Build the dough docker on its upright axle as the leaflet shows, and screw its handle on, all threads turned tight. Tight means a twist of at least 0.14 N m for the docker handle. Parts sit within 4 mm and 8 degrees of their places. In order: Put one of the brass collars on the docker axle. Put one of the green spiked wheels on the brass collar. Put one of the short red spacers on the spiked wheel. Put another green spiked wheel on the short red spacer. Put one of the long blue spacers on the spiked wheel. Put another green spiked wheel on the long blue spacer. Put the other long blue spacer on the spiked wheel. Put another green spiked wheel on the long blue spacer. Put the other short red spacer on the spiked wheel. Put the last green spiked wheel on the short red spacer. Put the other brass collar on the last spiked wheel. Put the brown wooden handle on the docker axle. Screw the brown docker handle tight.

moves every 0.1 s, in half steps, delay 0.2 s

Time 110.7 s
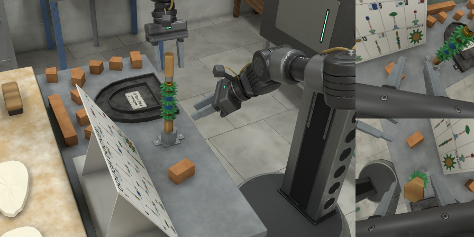C539 R501681529511595470406500467054e489603614 L518697500425564515520500598034e588625434

R498504506534446521500
R500500502514420510500
R498500504502404502500
R498500504500406500480
R500500502500438500500
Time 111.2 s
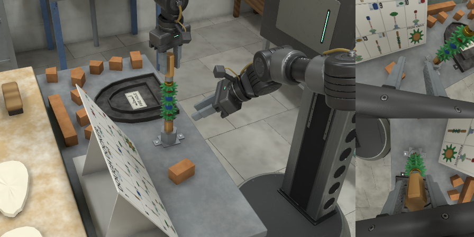C539 R501682530500600500430500428038e500591589 L518697500425564515520500598034e588625434

R502500498500472500500
R502500498500494500500
hold
hold
R500500502500520500500
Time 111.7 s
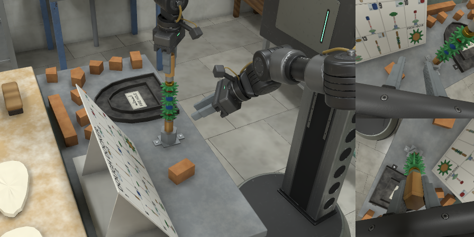C539 R501682530500600500461500408025e502589589 L518697500425564515520500598034e588625434

R500500500500544500500
R500500500500576500500e494508504
R500500500500598500500
R500500500498612500500
R500500500498614500500
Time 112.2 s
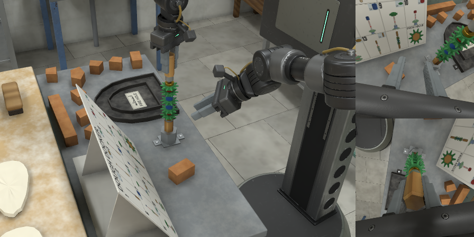C539 R501682530500600500424500435025e501591589 L518697500425564515520500598034e588625434

R500500500500616500500
R500500500500612500500e490514500
R502500500500588500500
R502500500500560500500
R500500500500542500500
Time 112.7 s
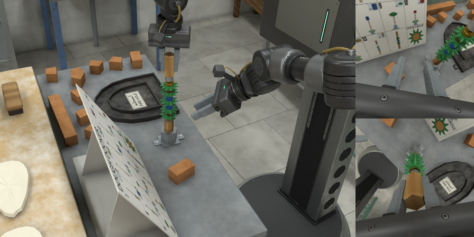C539 R501682530500600500402500521025e498595590 L518697500425564515520500598034e588625434

R500500500500538500500
R500500500500538500500e504494502
R500500500500542500500e508486502
R500500500500568500500
R500500500500596500500
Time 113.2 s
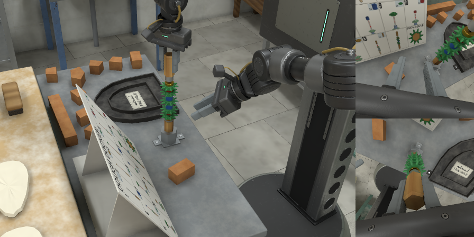C539 R501682530500600500416500554025e498595590 L518697500425564515520500598034e588625434

R500500500500612500500e500498502
R500500500500614500500
R502500502500616500500e500500502
R502500500500616500500e502496502
R500500500500616500500
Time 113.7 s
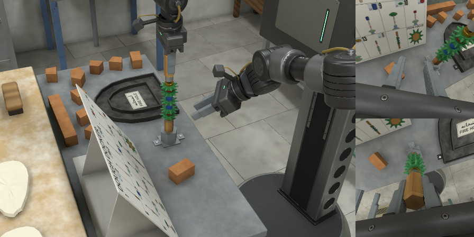C539 R501682530500600500491500600025e497596590 L518697500425564515520500598034e588625434

R500500500500616500500e498504500
R500500500500616498500e502496502
R500500500500614498500
R502500500500616500500e496504500
R500500502500616500500e500498502
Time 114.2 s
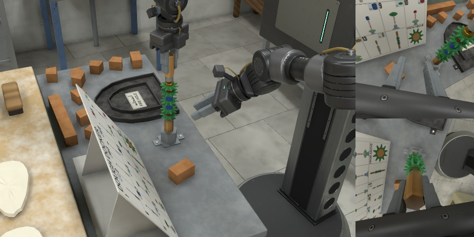C539 R501682530500600500572500569025e498595590 L518697500425564515520500598034e588625434

R500500502500616500500e502496500
R500500500500616500500
R500500500500616500500e498504500
R500500500500608498500e504494500
R500500502500572500500
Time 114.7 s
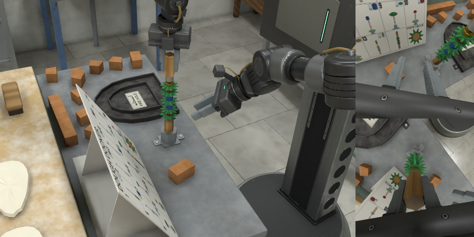C539 R501682530500600500595500467025e497596589 L518697500425564515520500598034e588625434

hold
R502500500500506500500
R500500500
hold
R500500500500498500512
R500500500500494500500
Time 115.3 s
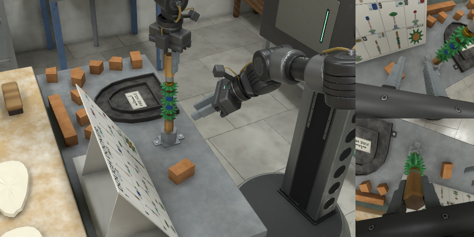C539 R501682530500600500580500440025e498595590 L518697500425564515520500598034e588625434

R500500500500482500500
R500500500500466500500
R500500500500440500500
R502500502500410500500e510484500
R502500500500388500500
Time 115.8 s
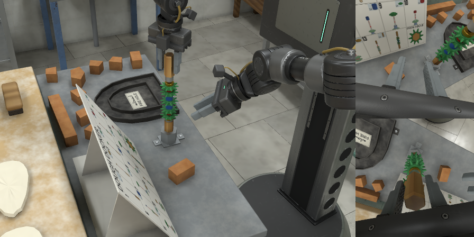C539 R501682530500600500591500460037e498595590 L518697500425564515520500598034e588625434

R502498500500380500500
R500498500500378500500e516478496
R500500500500378500500
R500500500500376500500
R500500500498378500500e516480498
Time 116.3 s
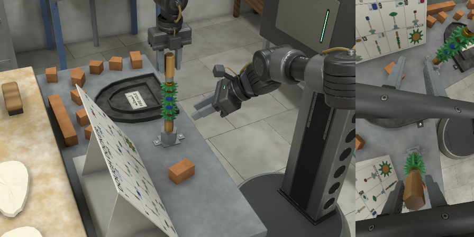C539 R501682530500600500583500555037e501590589 L518697500425564515520500598034e588625434

R500500502500380500500
R500500502500380502500
R500500500500378502500
R500498500498378500500e502496500
R500498500500378500500
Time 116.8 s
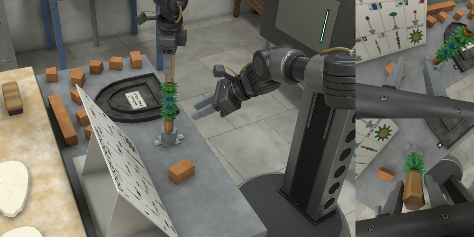C539 R501683530500600500494500600037e505585588 L518697500425564515520500598034e588625434

R500500500500378500500e496504502
R500500500500378500500
R500500500500378500500e496504502
R500498500500378500500
R500500500500378500500
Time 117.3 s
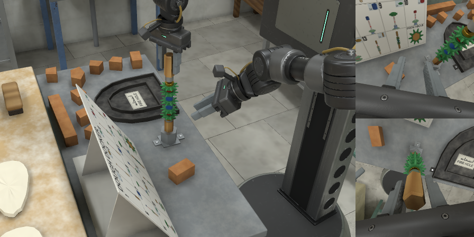C539 R501682530500600500411500545037e505585588 L518697500425564515520500598034e588625434

R500500500500378500500e498500502
R500500500500378500500
R500500500500378500500e494506504
R500500500500378500500
R502500500500380500500e500500502
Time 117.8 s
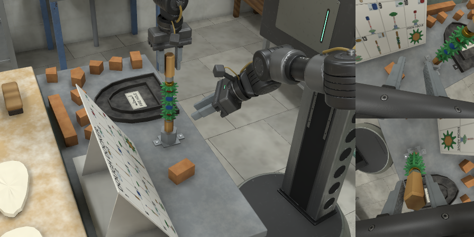C539 R501682530500600500417500444037e505585588 L518697500425564515520500598034e588625434

R500498500500378500500e498500502
R500500500500404500481
hold
R500500500500500500500
R500500500500532500500
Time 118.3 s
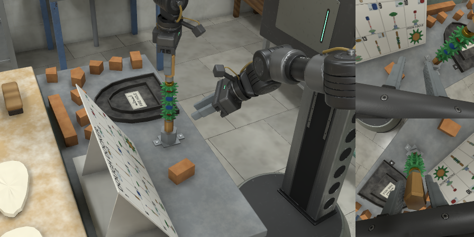C539 R501682530500600500486500401026e505585588 L518697501425564515520500598034e588625434

R502500502500560500500
R502500502500590500492
R500500502500610500500
R500500500500618498500
R500500500500618500500e488516504
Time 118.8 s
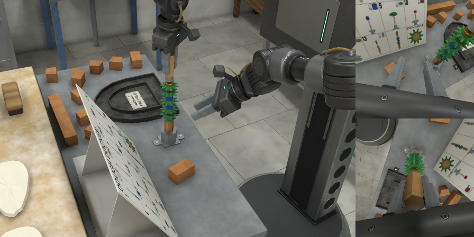C539 R501682530500600500434500425025e503588589 L518697500425564515520500598034e588625434

R502500500500618500500
R502500500500618500500
R500500500500618500500
R500500500500618498500e488516502
R500500500500618500500
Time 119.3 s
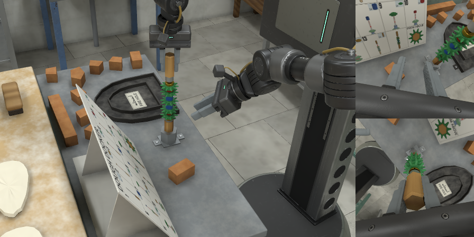C539 R501682530500600500400500506025e500592589 L518697500425564515520500598034e588625434

R502500500500618500500
R502500500500618500500e490516504
R500500500500618500500e500500502
R500500500500618498500
R502500500500618500500e500498502
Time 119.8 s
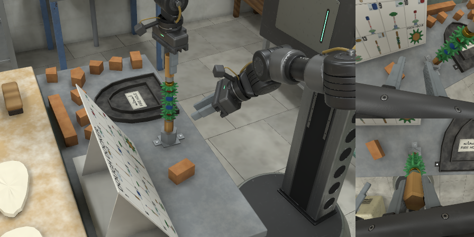C539 R501683530500600500452500588025e497596590 L518697500425564515520500598034e588625434

R502500500500618500500e504492502
R500500500500618500500
R500500500500618500500e498502502
R500500502500618498500e500498502
R500500502500618500500
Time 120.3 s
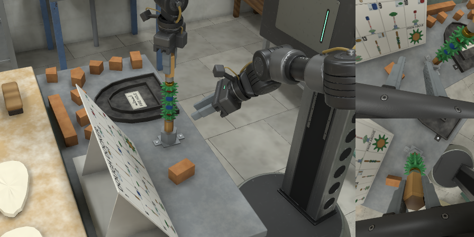C539 R501683530500600500559500581025e497596589 L518697500425564515520500598034e588625434

R502500500500618500500e498502502
R500500500500618500500e502498502
R500500500500618500500
R500500500500620500500e494508502
R500500500500594500500e498502502
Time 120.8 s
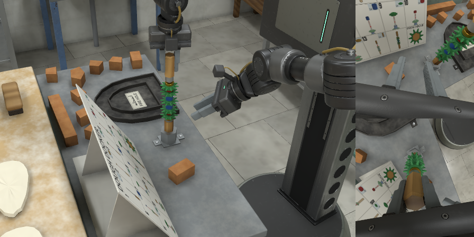C539 R501683530500600500600500493025e497596589 L518697500425564515520500598034e588625434

R500500500500550500500
R500500500500516500500
hold
hold
R500500502500496500512
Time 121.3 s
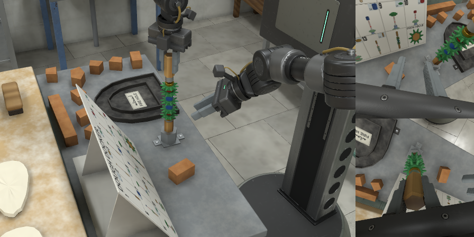C539 R501683530500600500588500452025e497596589 L518697500425564515520500598034e588625434

R502500502500490500500
R502500500500474500500
R500500500500454500500
R500500500500424500500e508484500
R500498500500398500500
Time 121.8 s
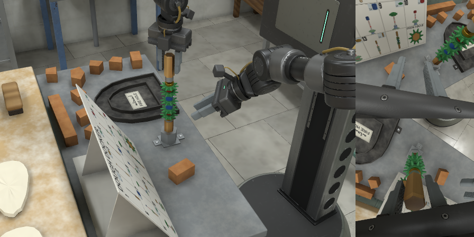C539 R501683530500600500593500463037e497596590 L518697501425564515520500598034e588625434

R500498500500384500500
R500500500500378500500e514480498
R500500500498378500500
R500498500498378500500
R502500500500380500500e516480496
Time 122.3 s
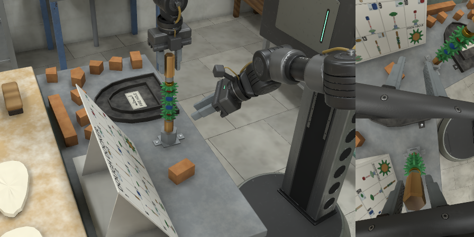C539 R501683530500600500580500560037e500591589 L518697500425564515520500598034e588625434

R502500500500378502500
R500500500500378502500
R500498500500378500500e516480496
R500498500500378500500
R500500502500378500500e504494500
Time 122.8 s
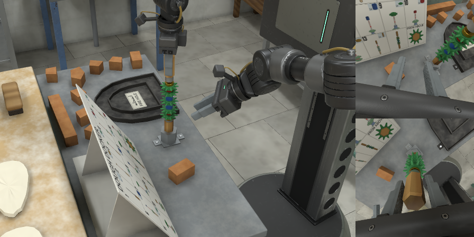C539 R501683530500600500500500600037e503587588 L518697500425564515520500598034e588625434

R500500500500378500500
R500500500500380500500e496504502
R500500500498378500500
R500500500498378500500e496502504
R500498500500378500500e500500500
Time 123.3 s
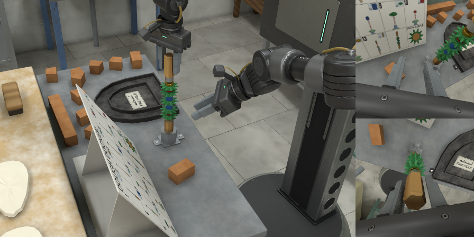C539 R501683530500600500408500540037e505586588 L518697500425564515520500598034e588625434

R500500500500378500500
R500500500500378500500e500502500
R500500500500378500500
R500500500500378500500e498500500
R500500500500378500500
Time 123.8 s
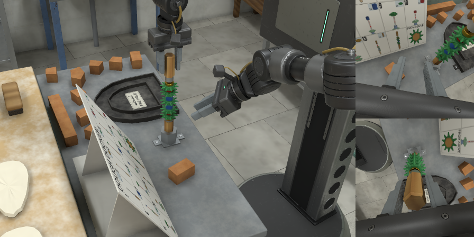C539 R501683530500600500419500441037e505585588 L518697500425564515520500598034e588625434

R500500500500378500500
R500500500500386500481
R502498500500430500500
R502498502500478500500
R500500502498518500500
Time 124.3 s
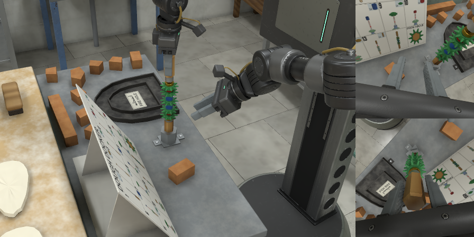C539 R501683530500600500499500400037e507583587 L518697500425564515520500598034e588625434

R500500502498544500500
R500500500500576500500
R500500500500604500492
R500500500500618500500
R500500500500620500500
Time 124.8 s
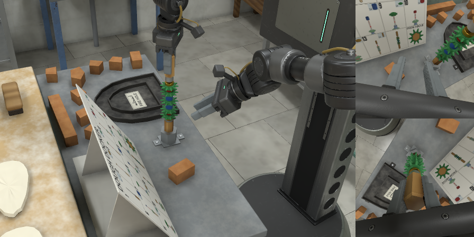C539 R501683530500600500463500407025e506584588 L518697500425564515520500598034e588625434

R500500500500620500500
R500500500500622500500
R500500500500624500500
R500500502500624500500e488518502
R500500502500622500500
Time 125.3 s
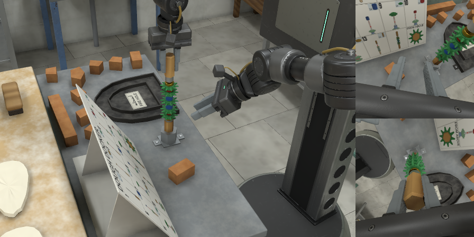C539 R501683530500600500400500495025e500591589 L518697500425564515520500598034e588625434

R502500502500620500500
R502500500500622498500
R500500500500622498500e490516500
R500500500500622498500e496510498
R502500500500622498500e502498498
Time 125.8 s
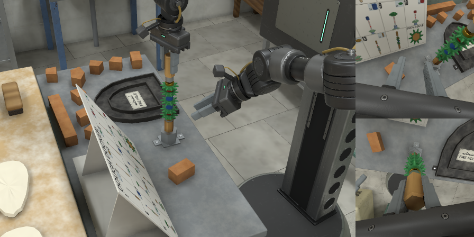C539 R501683530500600500438500578025e498595590 L518697500425564515520500598034e588625434

R502500500500622500500
R502500500500620500500e502498498
R500500500500622498500e502498500
R500500500500622498500
R502500500500620498500e498502500
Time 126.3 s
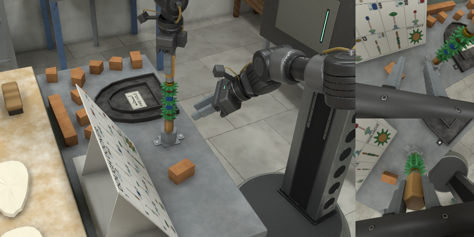C539 R501683530500600500546500589025e497595589 L518697500425564515520500598034e588625434

R502500500500620500500e500498502
R502500500500622500500e498502502
R502500500500624500500e502496502
R500500500498622498500e500498502
R500500500498612498500
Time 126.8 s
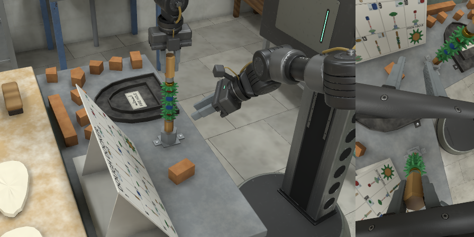C539 R501683530500600500600500504025e497596589 L518697500425564515520500598034e588625434

R500500500500574500500
R500500500500532500500
hold
hold
hold
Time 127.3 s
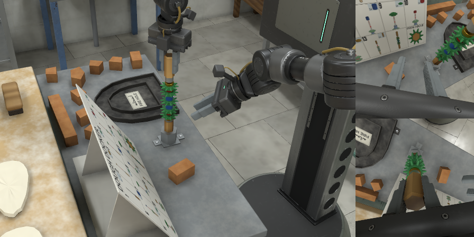C539 R501683530500600500588500452025e497597589 L518697500425564515520500598034e588625434

R500500500500496500512
R500500500500490500500
R500500500500474500500
R500500500500454500500
R500500500500424500500e510484500
R500500500500398500500
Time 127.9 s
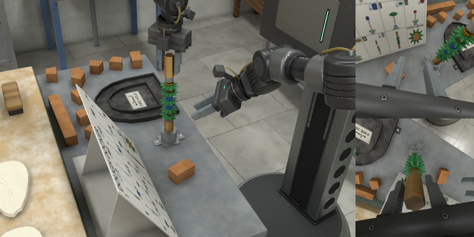C539 R501683530500600500593500463037e497596589 L518697500425564515520500598034e588625434

R502500500500382500500
R502500500500378500500e512480500
R500500500500380500500
R500498500500380500500
R500498500500378500500e516478498
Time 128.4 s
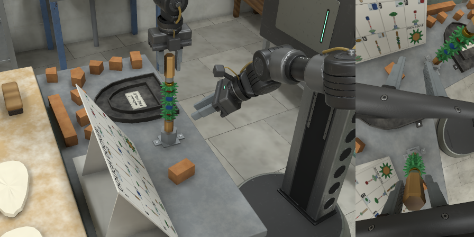C539 R501683530500600500586500550037e500592589 L518697500425564515520500598034e588625434

R500500500500378500500
R500500500498378500500
R502500500498378500500e516480496
R500498500500378500500
R500498502500378502500e508492498
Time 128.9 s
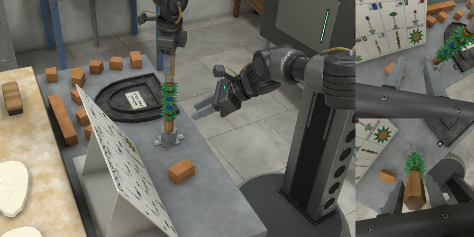C539 R501683530500600500500500600037e503587588 L518697500425564515520500598034e588625434

R500500500500378500500
R500500500500378500500
R498500500500378500500e500498500
R500500500498378500500
R502500500498380500500e494506504
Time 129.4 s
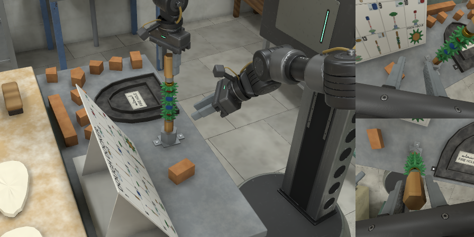C539 R501683530500600500413500549037e505585587 L518697500425564515520500598034e588625434

R500500500500378500500
R500500500500376500500e498502500
R500498500500378500500e498500500
R500500500500378500500
R500500502500378502500e498502500
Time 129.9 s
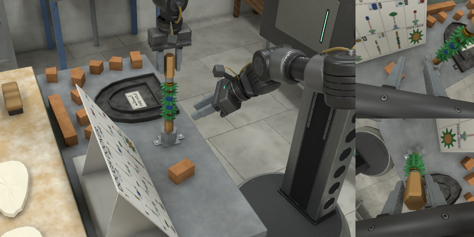C539 R501683530500600500409500459037e505585588 L518697501425564515520500598034e588625434

R500500500500378502500
R502500500500386500481
R500498500500428500500
R500500500500478500500
R500500500500520500500
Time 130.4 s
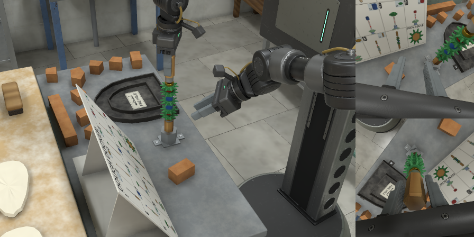C539 R501683530500600500489500401037e506585587 L518697501425564515520500598034e588625434

R500500500500544500500
R500500502500576500500
R500500502500604500492
R500500500500620498500
R500500500500622498500e486518504
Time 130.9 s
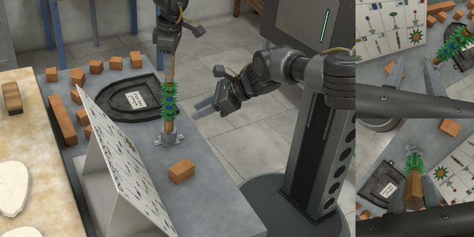C539 R501683530500600500464500407025e504587588 L518697500425564515520500598034e588625434

R500500500500620500500
R502500500500620500500
R502500500500622500500
R500500502500622500500
R500500502500622500500e488516504
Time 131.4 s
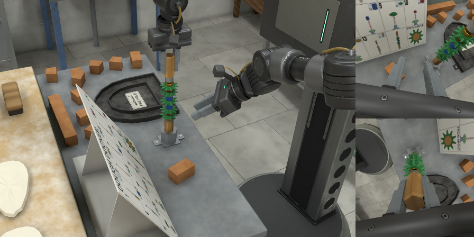C539 R501683530500600500401500484025e500592589 L518697500425564515520500598034e588625434

R500500500500624500500
R502500500500622500500
R502500500500622500500e490516502
R500500500500622500500e500500502
R500500500500622500500e502496502
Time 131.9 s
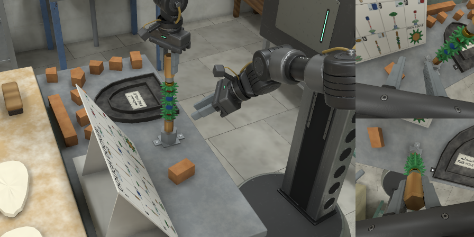C539 R501683530500600500437500578025e497596589 L518697500425564515520500598034e588625434

R502500500500622500500
R502500500500622500500e500500502
R500500500500622498500e500498502
R500500500500622500500e500498502
R500500500500622500500e500498500
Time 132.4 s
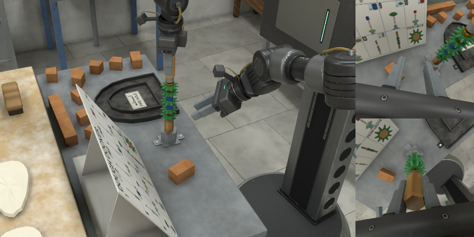C539 R501683530500600500536500593025e497596589 L518697500425564515520500598034e588625434

R500500500500622500500
R500500500500622500500e498504502
R500500500500622500500e502496502
R500500500500622500500
R502500500500616500500e494508502
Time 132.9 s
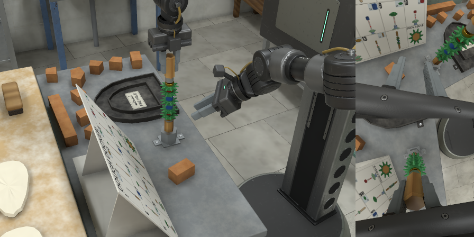C539 R501683530500600500599500516025e497596589 L518697500425564515520500598034e588625434

R500500500500576500500
hold
hold
R502500500500500500500
hold
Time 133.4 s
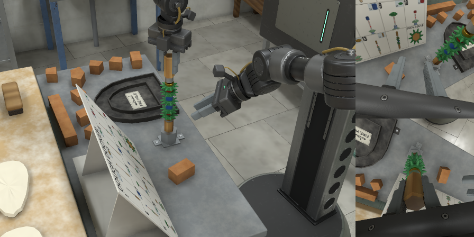C539 R501683530500600500588500452025e496597589 L518697500425564515520500598034e588625434

hold
R500500500500496500512
R500500500500490500500
R500500500500474500500
R500500500500456500500
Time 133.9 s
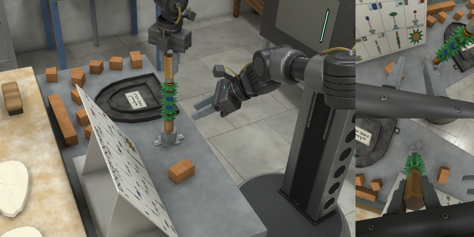C539 R501683530500600500589500455025e496597589 L518697500425564515520500598034e588625434

R500500502500424500500e508486500
R500500502500398500500
R500500500500382500500
R502500500500380500500e514480498
R500500500500378500500
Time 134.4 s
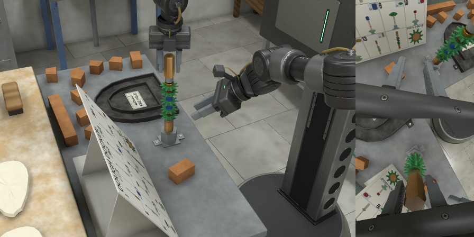C539 R501683530500600500598500521037e498595589 L518697501425564515520500598034e588625434

R500500500500378500500
R500498500500378500500e514478496
R500500500500378500500
R500500500500378500500
R502500500498380500500e516480498
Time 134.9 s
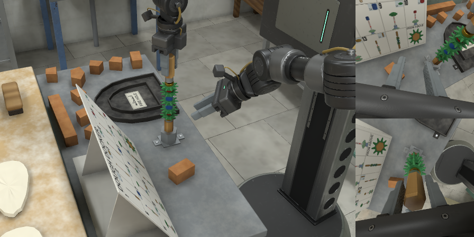C539 R501683530500600500540500592037e501591589 L518697501425564515520500598034e588625434

R500500502498380500500
R500498502500378502500
R500498500500378502500e504496498
R502498498500378500500
R500500500500376500500e496504502
